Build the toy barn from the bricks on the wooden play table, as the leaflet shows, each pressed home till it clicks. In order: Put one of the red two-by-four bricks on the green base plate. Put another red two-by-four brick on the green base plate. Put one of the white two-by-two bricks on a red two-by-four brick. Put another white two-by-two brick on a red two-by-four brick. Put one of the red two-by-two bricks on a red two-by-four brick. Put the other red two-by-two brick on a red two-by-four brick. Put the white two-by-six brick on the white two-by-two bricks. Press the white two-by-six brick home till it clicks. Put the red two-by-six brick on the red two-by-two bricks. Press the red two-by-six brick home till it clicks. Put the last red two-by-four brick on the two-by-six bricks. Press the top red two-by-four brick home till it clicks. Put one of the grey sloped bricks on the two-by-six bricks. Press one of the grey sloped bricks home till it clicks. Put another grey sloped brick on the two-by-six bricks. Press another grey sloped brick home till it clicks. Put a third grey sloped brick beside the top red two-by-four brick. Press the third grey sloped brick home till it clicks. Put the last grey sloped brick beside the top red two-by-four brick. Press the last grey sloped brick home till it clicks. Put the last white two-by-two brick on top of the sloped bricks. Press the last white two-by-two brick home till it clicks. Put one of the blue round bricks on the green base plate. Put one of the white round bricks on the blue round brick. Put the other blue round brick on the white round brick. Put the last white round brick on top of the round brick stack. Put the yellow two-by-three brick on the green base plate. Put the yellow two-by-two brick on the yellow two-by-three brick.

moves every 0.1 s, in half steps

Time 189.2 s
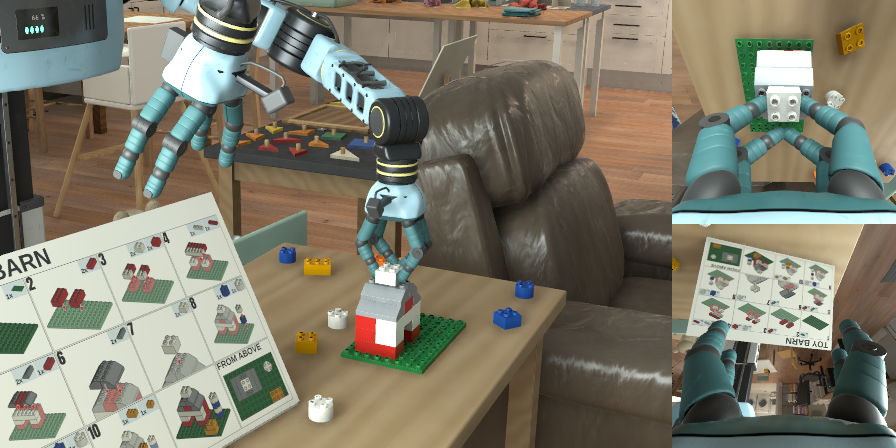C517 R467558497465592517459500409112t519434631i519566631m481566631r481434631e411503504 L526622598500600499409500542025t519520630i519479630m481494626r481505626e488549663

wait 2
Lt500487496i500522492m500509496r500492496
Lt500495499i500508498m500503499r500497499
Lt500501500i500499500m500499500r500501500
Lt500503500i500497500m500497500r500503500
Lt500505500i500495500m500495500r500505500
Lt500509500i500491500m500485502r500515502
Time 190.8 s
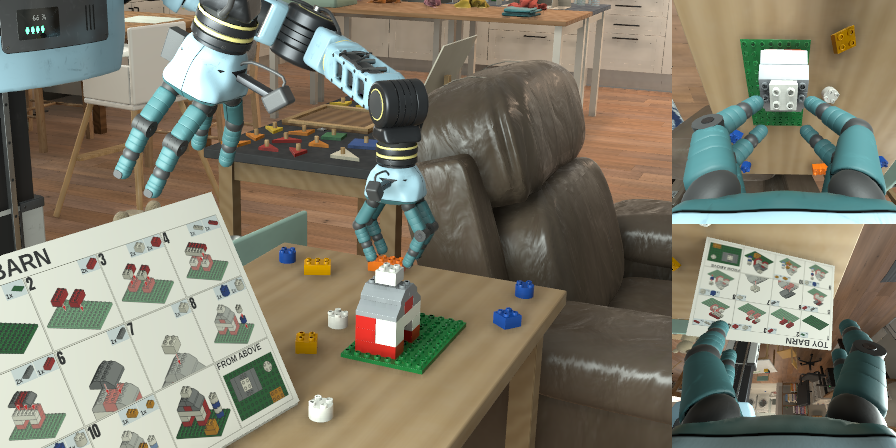C517 R467558497465592517459500409112t519434631i519566631m481566631r481434631e411503504 L526616598500600499409500542040t519528631i519472631m481473631r481527631e489547665

L500498500t500490498i500515496m500516496r500484496
Lt500496499i500506499m500505499r500495499
Lt500500501i500499501m500497501r500503501
Lt500504501
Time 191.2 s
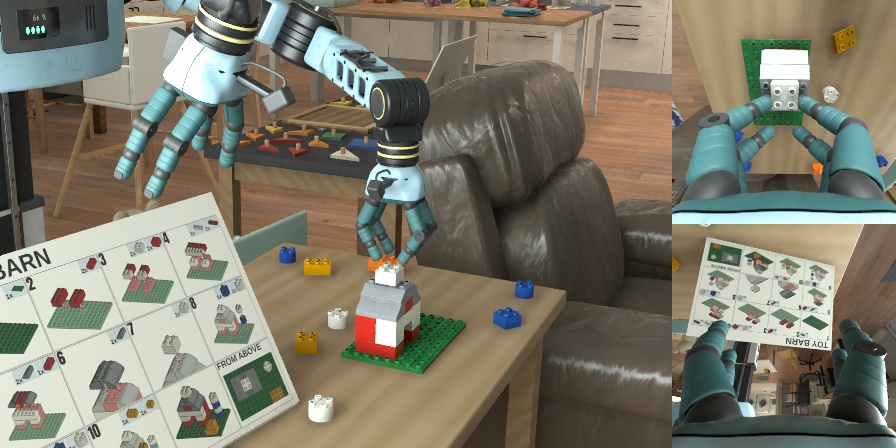C517 R467558496464592517459500409112t519434631i519566631m481566631r481434631e411503504 L526616598500600500409500542027t519522630i519479630m481481630r481519630e489547664

Lt500497501i500502501m500502501r500498501
Lm500504500r500496500
Lt500495500i500505500r500495500
Lt500495500i500505500m500504500r500496500
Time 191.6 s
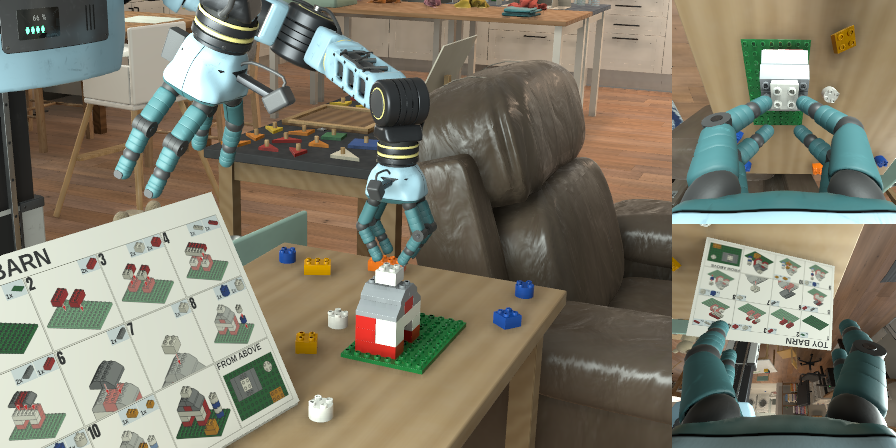C517 R467558496464592517459500409112t519434631i519566631m481566631r481434631e411503504 L526616598500600500409500542023t518520631i519481631m481481631r481519631e489547664

Lt500495500i500505500m500504500r500496500
Lt500495500i500505500m500504500r500496500
Lt500495500i500505500m500504500r500496500
Lt500495500i500505500m500504500r500496500
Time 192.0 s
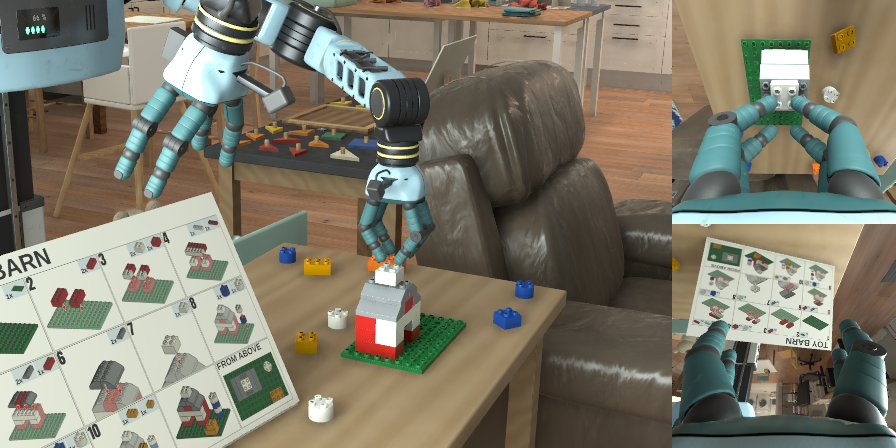C517 R467558497464592517459500409112t519434631i519566631m481566631r481434631e411503504 L526616598500600500409500542011t518514631i519486631m481485631r481515631e489547664

Lt500496500i500504500m500504500r500496500
Li500503500m500504500r500496500
Lt500496498i500507498m500506498r500494498
Lt500499500i500501500m500502500r500498500
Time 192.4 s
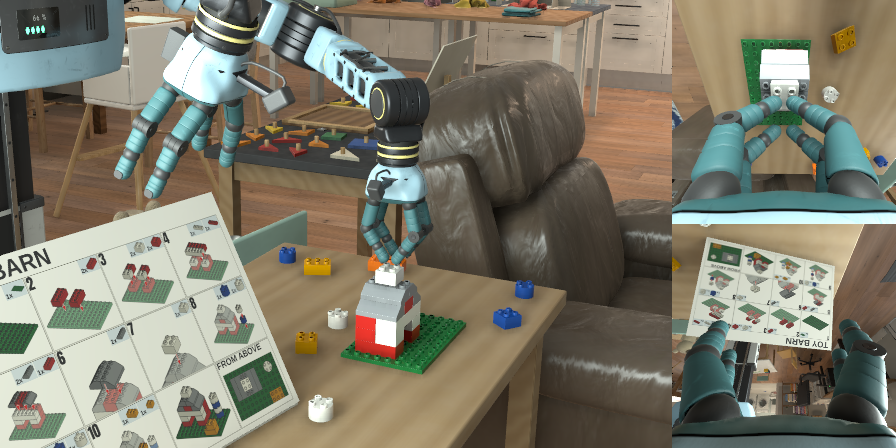C517 R467558497464592517459500409112t519434631i519566631m481566631r481434631e411503504 L526616598500600500409500542002t518509631i519491631m481490630r481510631e489547664

L498504502
L498510502t500501501m500499501r500501501
L498518502
L498520502
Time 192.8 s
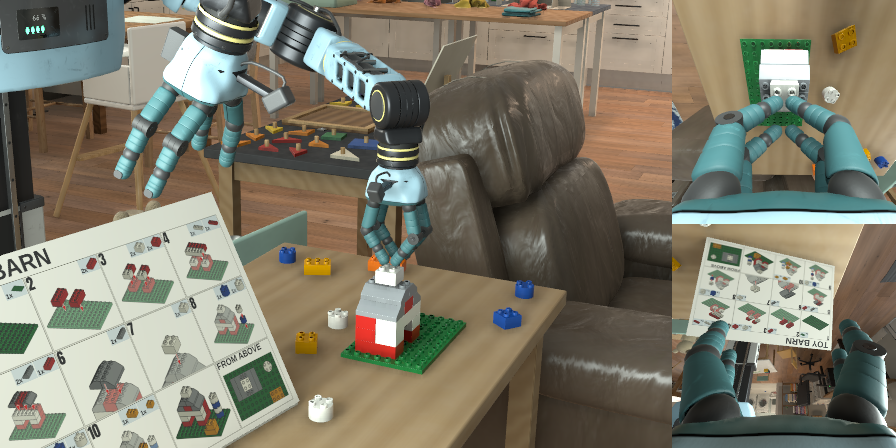C517 R467558497465592517459500409112t519434631i519566631m481566631r481434631e411502504 L526617598500600499409500542001t518509631i519491631m481490631r481509631e489547664

L498526502t500501500
L498528500
L498528500i500499501
Li500498501
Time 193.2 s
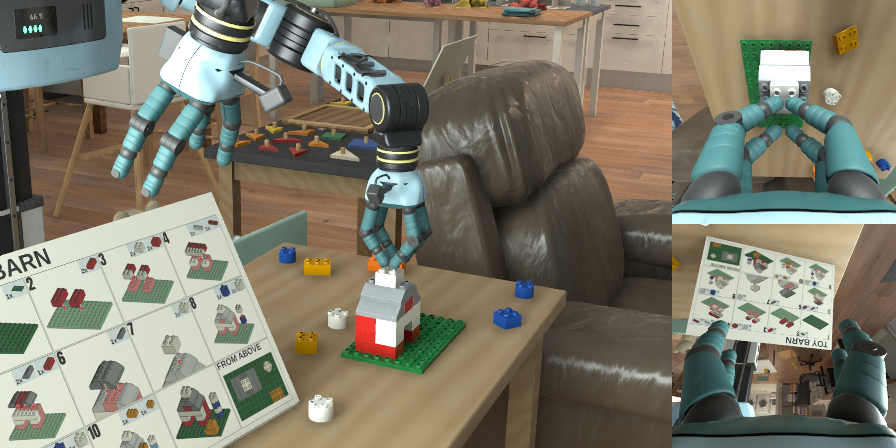C517 R466557497465592517459501409112t519434631i519566631m481566631r481434631e412503504 L526618598500600498409501542001t518509630i519492630m481490631r481510631e489547664

Lt500500501i500501500m500503499r500496499
Lt501496499i500507497m500509496r500491496
Lt501493497i500513494m500515493r500485493
Lt501492497i500514494m500514493r500486493
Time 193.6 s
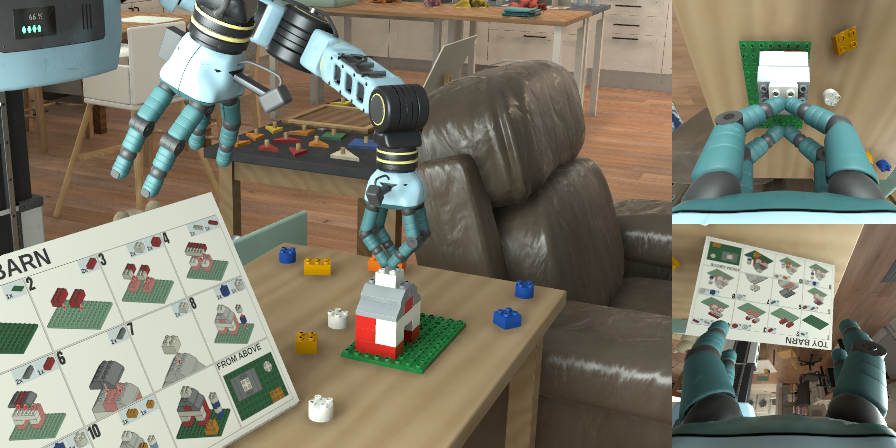C517 R466558497465592517459501409112t519434631i519566631m481566631r481434631e412503504 L526618598500600498409501542000t518506628i519495628m481494629r481506630e489548663

L500520502m500514493r500486493
L498500502t500492497i500514493m500516491r500484491
L496482502
L496480502
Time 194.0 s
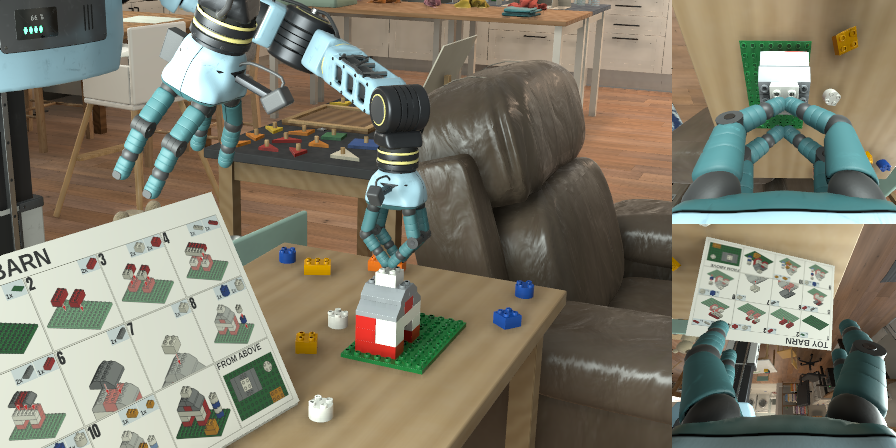C517 R467558496464592517459500409112t519434631i519566631m481566631r481434631e412503504 L526618598499600499409500542000t519506628i519495628m481494629r481505629e489548664

L496484502i500513494m500515492r500485492
L494498502t500493497i500512494m500513493r500486493
L494510502t500494498i500511495m500513494r500487494
L496518500i500510495m500512494r500488494
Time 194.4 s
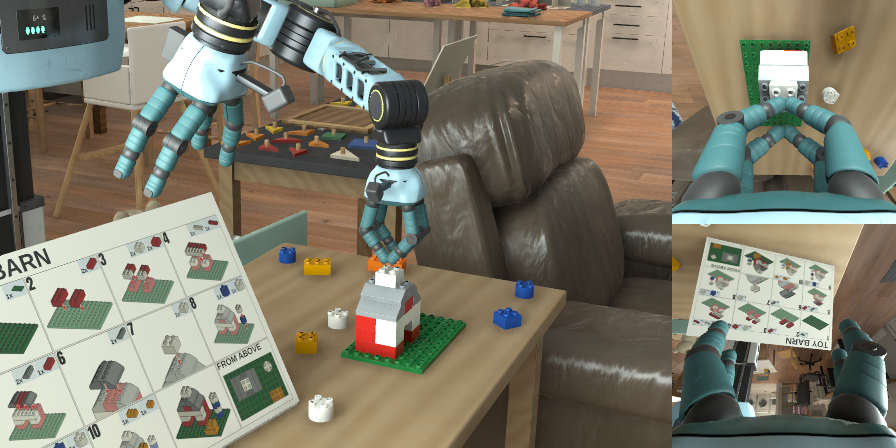C517 R467557497465592516459500409112t519434631i519566631m481566631r481434631e411502504 L526617598500600499409500542000t519506629i519495628m481494629r481505630e489547664

L500522500t500494498i500510496m500511495r500489494
L500522500t500503502i500495502m500496501r500504501
L500524502m500496502
L500526502t500505502i500495502r500504501
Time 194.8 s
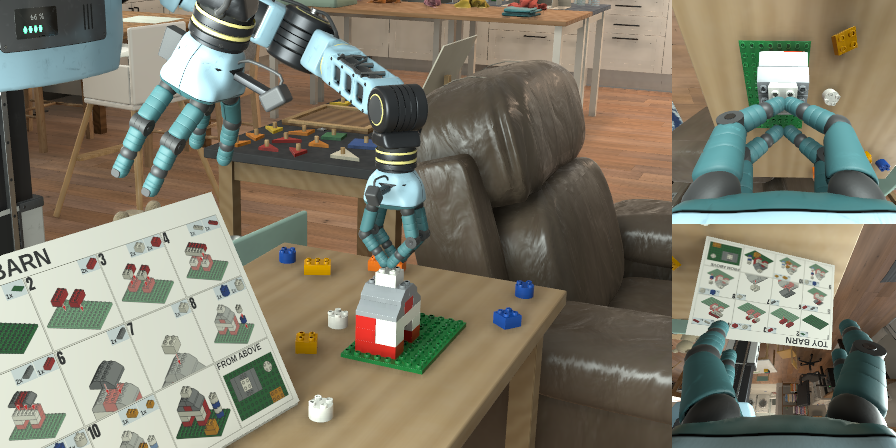C517 R466557497465592516459501409112t519434631i519566631m481566631r481434631e411503504 L526618598500600499409501542000t519506629i519494629m481492630r481508630e489548664

Lt500505503
Lt500506504r500501501
Lt500506505i500496503
Lt500507505
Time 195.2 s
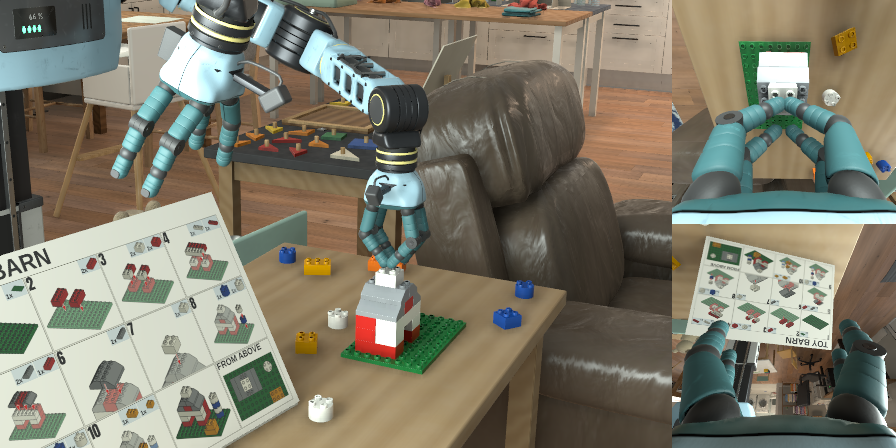C517 R466557497465592517459501409112t519434631i519566631m481566631r481434631e412503504 L526618598500600498409501542000t519506628i519494629m481490631r481510631e488548664

hold
L500518502t500509505
L498502502t500510506e504492496
L498488500
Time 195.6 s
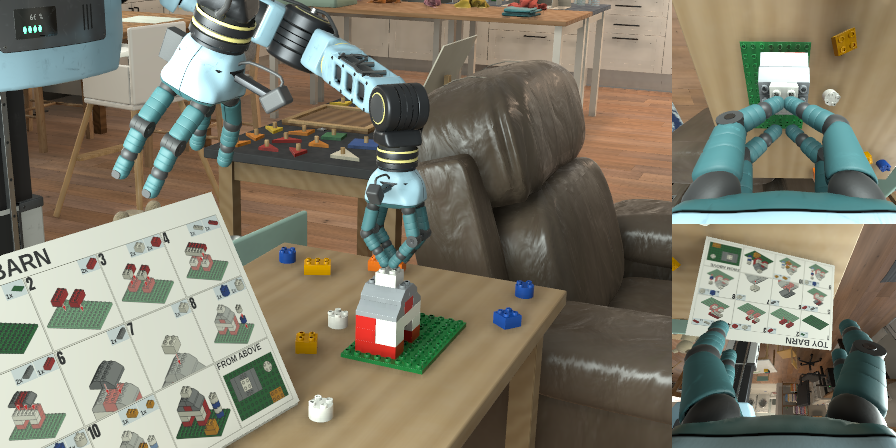C517 R467558496465592517459501409112t519434631i519566631m481566631r481434631e412503504 L526617598500600498409500542000t518507631i519492631m481490631r481510631e489548664

L496476502t500510505i500497501
L485464519t500522502i500488500m500489500r500511500
L472452549502502498500t500529498i500476500m500477500r500523500
L458464584502504500500t500517497
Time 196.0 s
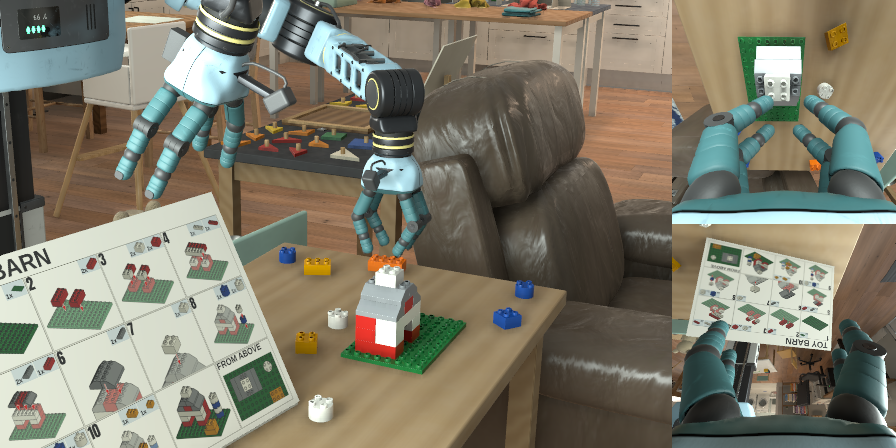C517 R467558496464592517459500409112t519434631i519566631m481566631r481434631e411502504 L525613600500600499409501542031t518529634i519481631m481481632r481519632e489545668

L447490616502506500500t500505497
L442514634502508502500
L438528644502510502500
L436530645500512502500t500499500
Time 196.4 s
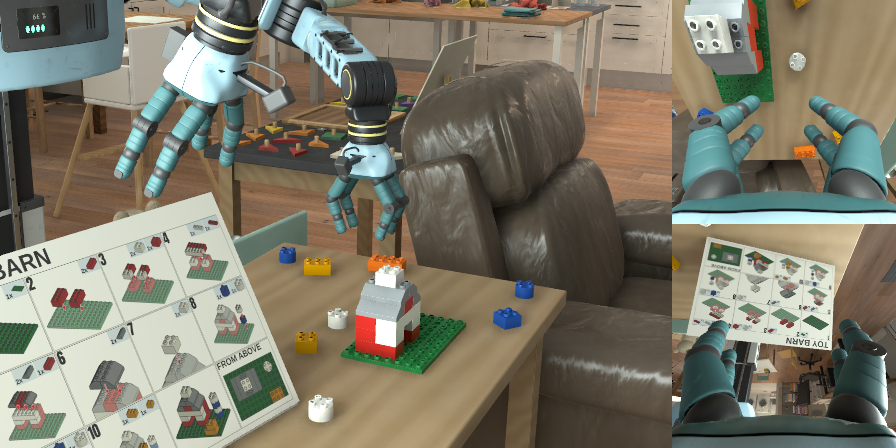C517 R467558497464592517459500409112t519434631i519566631m481566631r481434631e411502504 L515614623501600500411501546050t518534631i519467631m481468631r481532631e483541688

L434532647500512502500
L432530647500512502500
L432530647502512502500
L434530645502510502500
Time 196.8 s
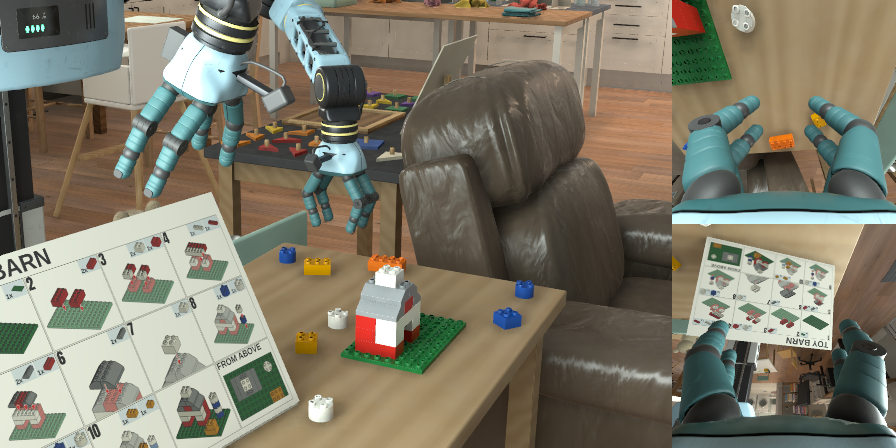C517 R467558497464592517459500409112t519434631i519566631m481566631r481434631e411502504 L504619647501600500415501552050t518533631i519467631m481467631r481533631e473530706

L434530645502510502500
L434530643500510502500
L434530643500512500500
L438528636500510500500e453438526
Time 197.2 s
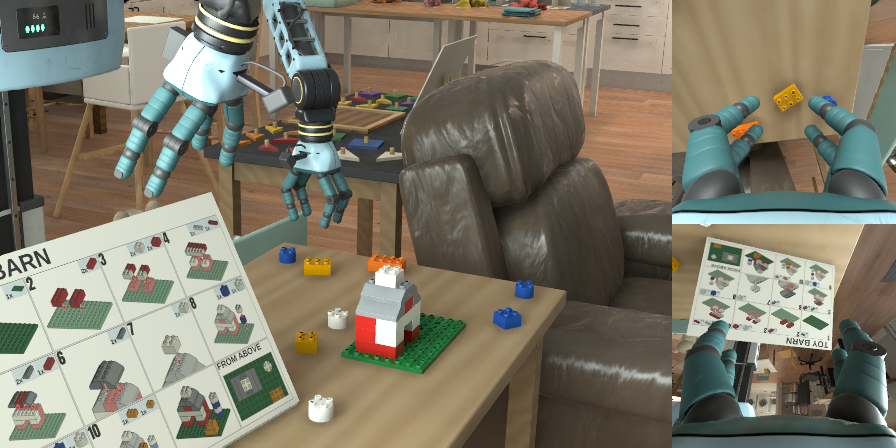C517 R467558497464592517459500409112t519434631i519566631m481566631r481434631e411502504 L493625671500600499418501558050t518533631i519467631m481467631r481533631e463516715

L443524624502510500500
L452526604
L461530582
L474534555
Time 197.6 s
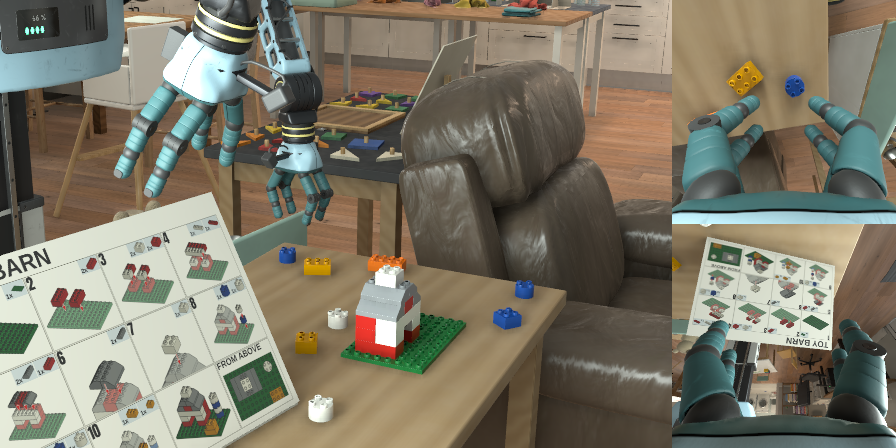C517 R467557497465592517459500409112t519434631i519566631m481566631r481434631e411503504 L486630688500600500420500560050t518533631i519467631m481467631r481533631e458509718

L485532529500502500500
L492526510
hold
hold
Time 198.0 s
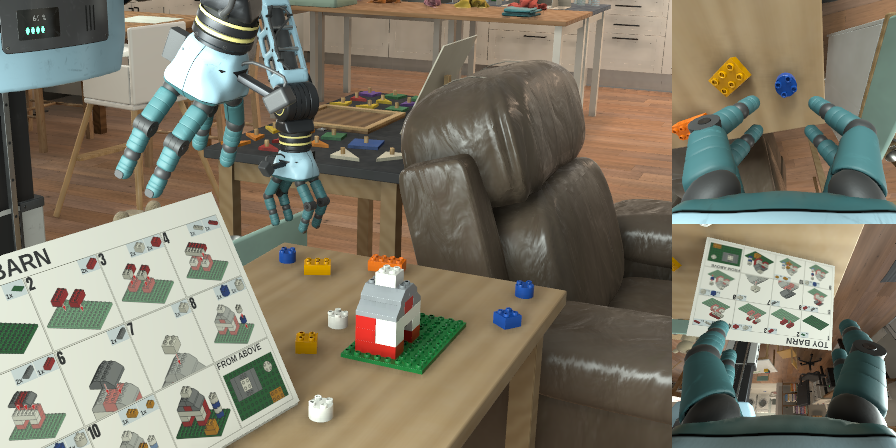C517 R467558497464592516459500409112t519434631i519566631m481566631r481434631e412503504 L484634691500600500421500561050t518533631i519467631m481467631r481533631e459511717

L498500500
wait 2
L496510500500498500500
L496524500
L494542500500496500500
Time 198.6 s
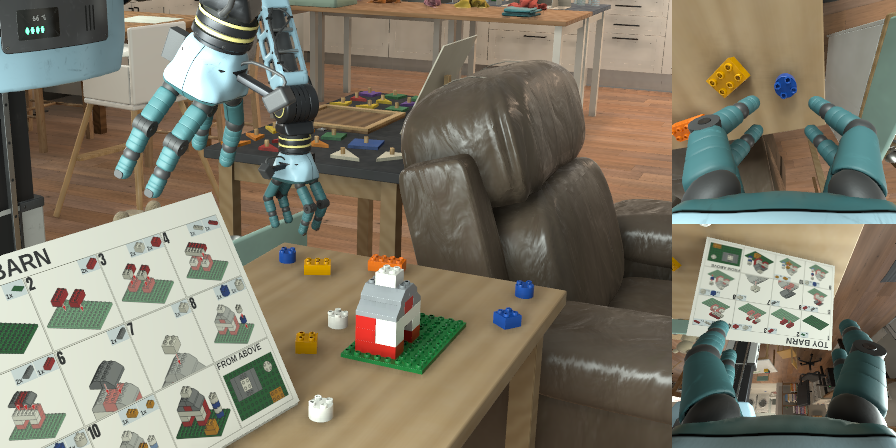C517 R467558497464592516459500409112t519434631i519566631m481566631r481434631e411503504 L484635691500600500420500560050t518533631i519467631m481467631r481533631e459513717

L494552500500496500500
L494552502
L496546502t500496500i500504500m500504500r500496500
L496536500t500493498i500510498m500510498r500490498
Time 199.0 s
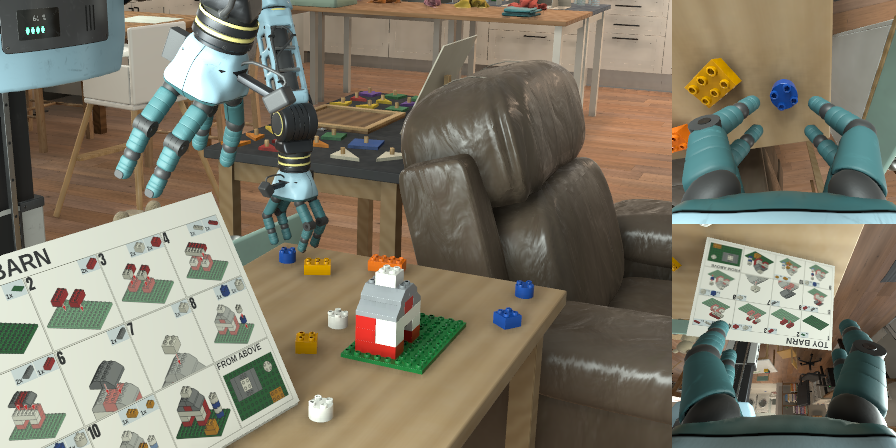C517 R467558497464592516459500409112t519434631i519566631m481566631r481434631e411503504 L484644691500600500419500559048t518532631i519468631m481468631r481532631e462519716

L498526498t500496500i500504500m500505500r500495500
Lt500488500i500512500m500512500r500488500
Lt500491501i500508501m500507501r500493501
Lt500490497i500517495m500517495r500483495
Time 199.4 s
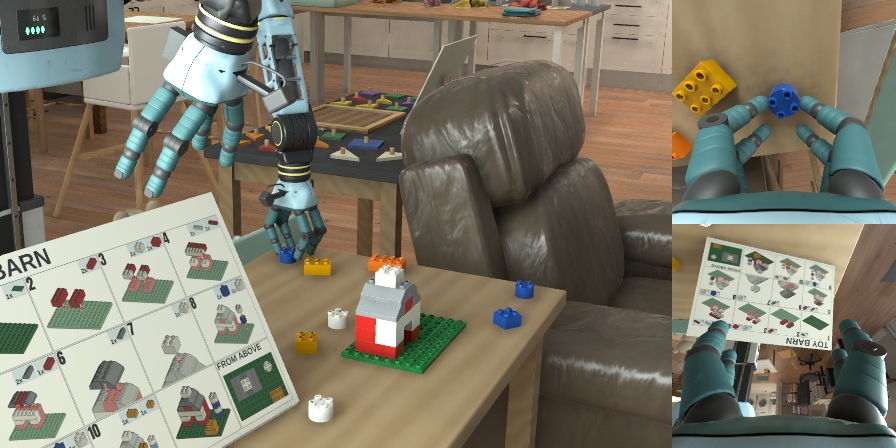C517 R467558497464592516459500409112t519434631i519566631m481566631r481434631e411503504 L484648691500600500419500559028t518522631i519477631m481479631r481521631e463522715

Lt500480491i500533484m500531484r500469484
L498500500t500472485i500543474m500538475r500462475
L498496500t500474487i500540477m500526483r500474483
L498482500t500473488i500541476m500523486r500477486
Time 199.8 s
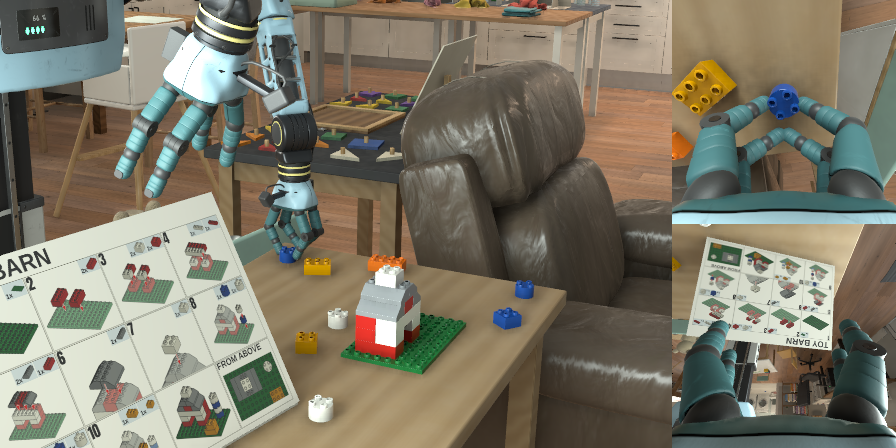C517 R467558497464592516459500409112t519434631i519566631m481566631r481434631e411503504 L484648691500600500419500559024t518520629i519479631m481495625r481505625e463522715

L500462494t500474488i500540476m500522486r500478486
L517446471500502500500t500475489i500540477m500522486
L539442440500504500500i500539478m500521486r500479486
L564456407500510500500t500476490m500520487r500479487
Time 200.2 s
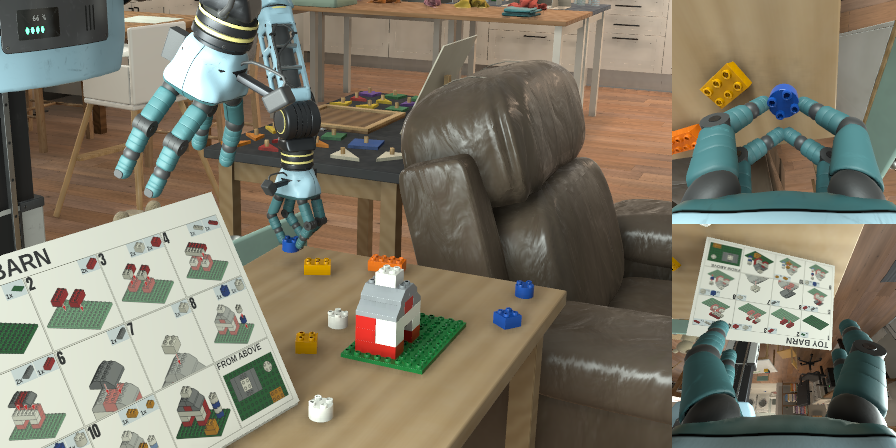C517 R467558497464592516459500409112t519434631i519566631m481566631r481434631e411503504 L486640687500600500420500560024t518520630i519479631m481495625r481505626e462518716

L581476381500516500500i500538479r500480487
L592490368500518500500t500477490m500520488r500480488
L594494364500520500500
L594494362500520500500i500537480m500519488r500481488e559582430
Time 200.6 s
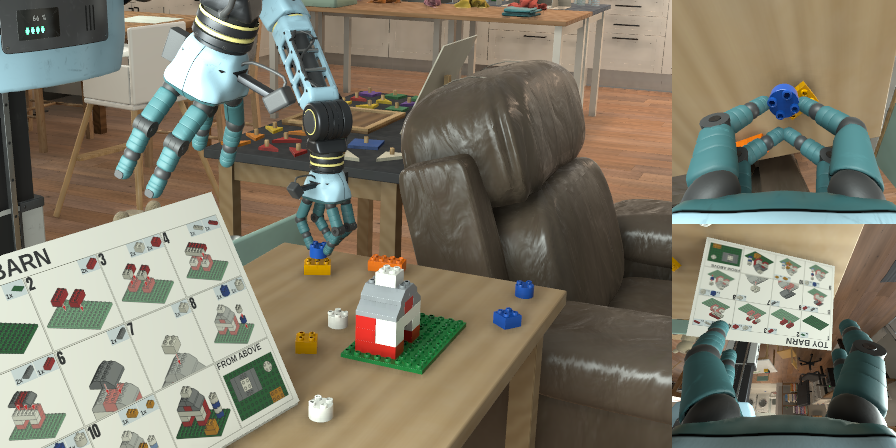C517 R467558497464592516459500409112t519434631i519566631m481566631r481434631e411503504 L501638667499600500426500567024t518520630i519479631m481495626r481505626e468528711

L594494362500520498500m500519488r500481488e559578418
L594494362500520498500t500478491i500536481m500518489e562570405
L594496364500520498500r500482489
L592496364500520498500
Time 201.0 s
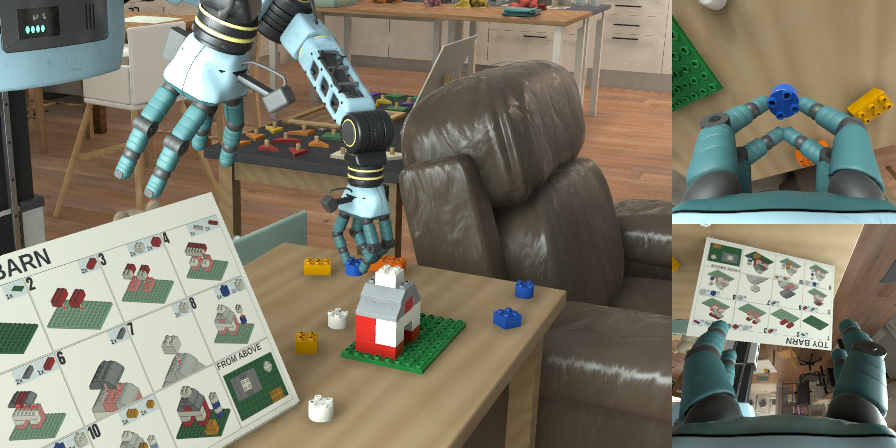C517 R467558497464592516459500409112t519434631i519566631m481566631r481434631e411503504 L517637644499600500434499575025t518520630i519479631m481495626r481505626e479541696

L590496368500518498500
L579502383500514498500
L564508403500510496500
L541522438500506496500
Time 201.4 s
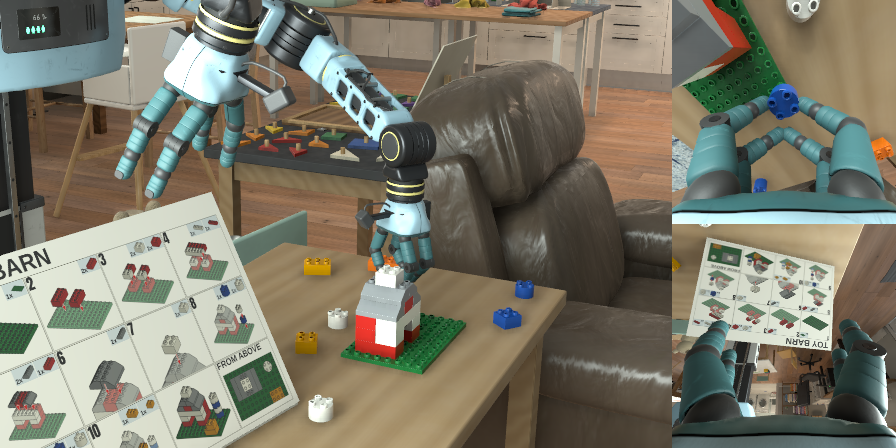C517 R467558497464592516459500409112t519434631i519566631m481566631r481434631e411502504 L532637624498600500441499581025t518520630i519479631m481495626r481505626e486549675

L521532467
L508532490
L502524500
hold
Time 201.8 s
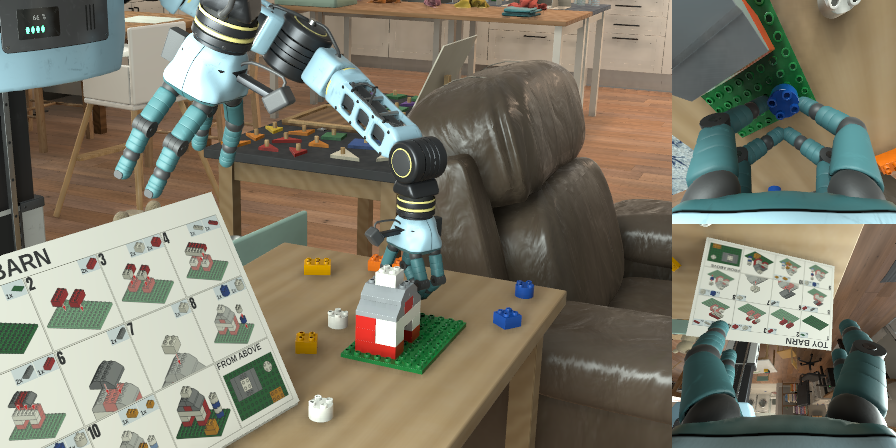C517 R467558497465592516459500409112t519434631i519566631m481566631r481434631e411502504 L535642620499600500442500582025t518520630i519479631m481495626r481505626e486552668

L498504502
hold
Lt500479492i500535482m500517490
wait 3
Lr500483490
hold
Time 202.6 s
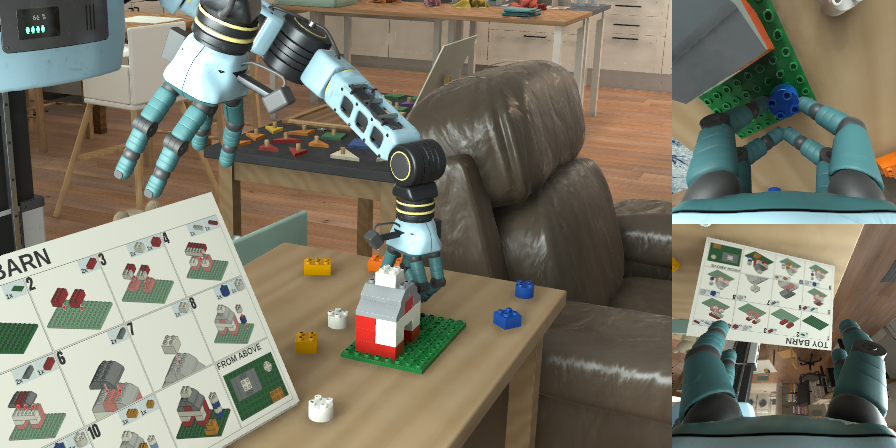C517 R467558497464592517459500409112t519434631i519566631m481566631r481434631e411502504 L535643620500600500442500582025t518520630i519479631m481495626r481505626e486552667

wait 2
L498500502498498500500
L498502504496496498500
L498504504
L498504502
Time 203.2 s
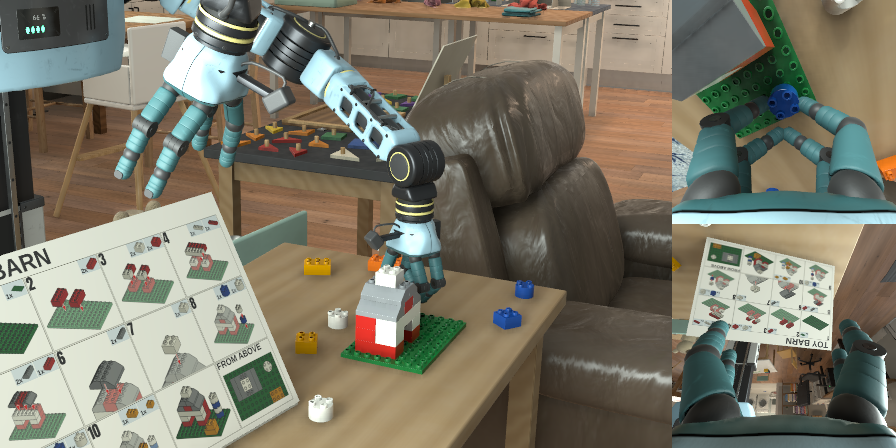C517 R467558497464592517459500409112t519434631i519566631m481566631r481434631e411502504 L535644620501600499441502581025t518520630i519479631m481495626r481505626e485552668

L498504500
L498504500
L498506500
L498506500
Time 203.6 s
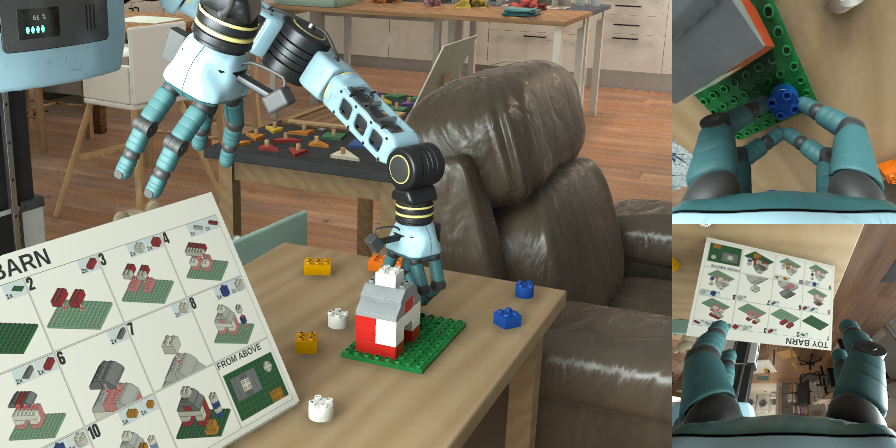C517 R467558497464592517459500409112t519434631i519566631m481566631r481434631e411502504 L535645620501600498441502581025t518520630i519479631m481495626r481505626e485553668

L498508500
L498508500
L498510500
L498514500
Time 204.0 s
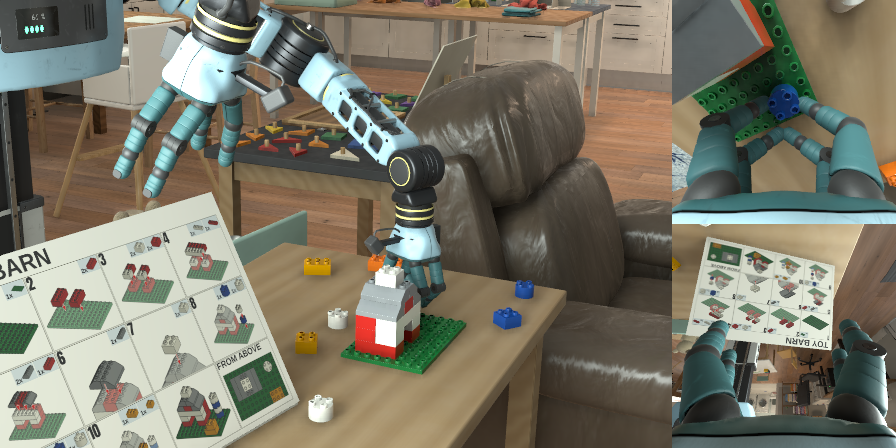C517 R467558497465592517459500409112t519434631i519566631m481566631r481434631e411502504 L535646620501600498441502581025t518520630i519479631m481495626r481505626e485553667

L498518500
L498516502
L498508502
L498502502
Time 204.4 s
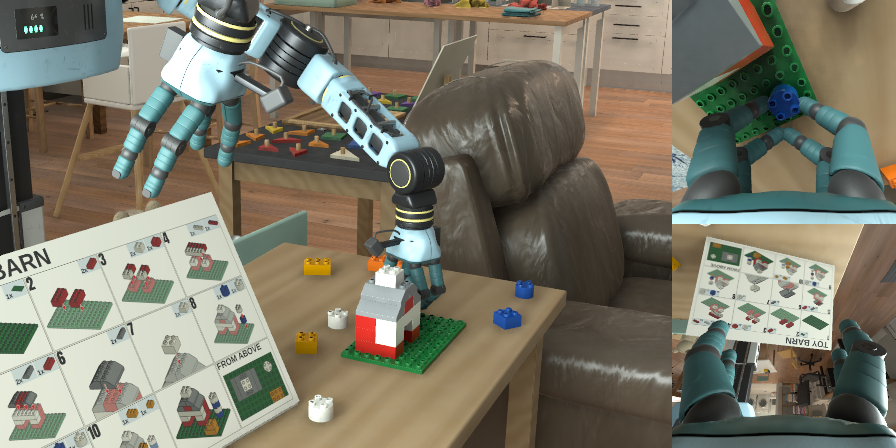C517 R467558497465592517459501409112t519434631i519566631m481566631r481434631e411503504 L535646620501600498441502581025t518520630i519480630m481495626r481505626e485554666

L498500502
hold
hold
hold
hold
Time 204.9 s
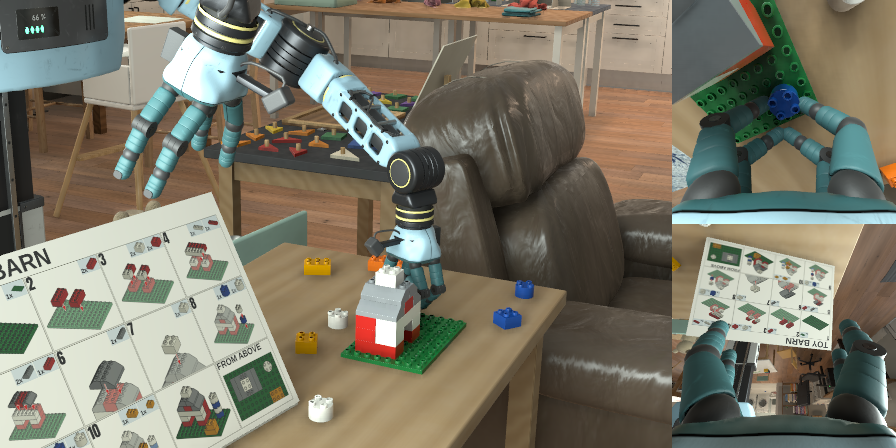C517 R467558496465592517459500409112t519434631i519566631m481566631r481434631e411503504 L535646620501600498441502581025t518520630i519479630m481495626r481505626e485554667

hold
Lt500489497i500519493m500509495r500491495
Lt500499500i500499500m500501500r500501500
Lt500502500i500498500m500498500r500502500
Lt500504500i500496500m500496500r500504500
Lt500508500i500494500m500486502r500513502
